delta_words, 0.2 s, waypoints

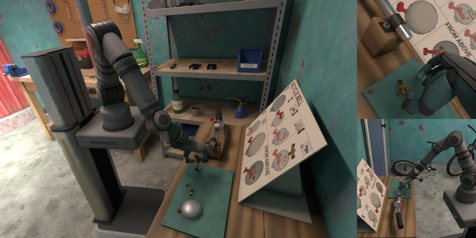R 39 465 478, 7 100 0, 99 -7 -11, 13, tips 14 21 91, 14 57 92, 5 37 62. Base. Camera 506, -3 50 86, 100 7 0

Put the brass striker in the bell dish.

R left 1 down 19 near 1 cw 1t500500499i500500500m499500500 B500500500
